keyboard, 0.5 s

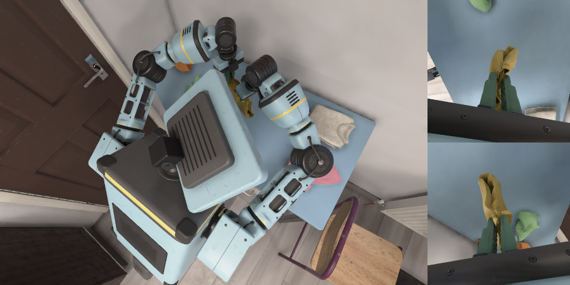R 57 683 480, -16 95 25, -85 0 -53, 7. L -3 682 574, 3 100 -4, 84 -1 54, 9. Base. Camera 1746, -10 92 38, 99 10 0

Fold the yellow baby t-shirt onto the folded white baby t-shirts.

R> x1 L> x1
